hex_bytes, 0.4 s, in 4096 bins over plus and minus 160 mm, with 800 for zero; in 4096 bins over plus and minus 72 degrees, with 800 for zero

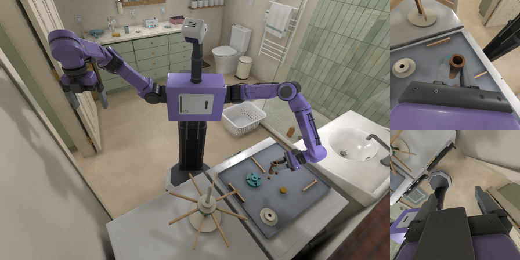R -370 441 567, 0 100 0, -100 0 -4, 94. L 461 847 595, -78 62 4, 6 0 100, 27. Base. Camera 1022, 3 70 71, 100 -4 0

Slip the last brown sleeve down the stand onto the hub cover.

800800800800800800000C8257C8508157F87ECD12800800800
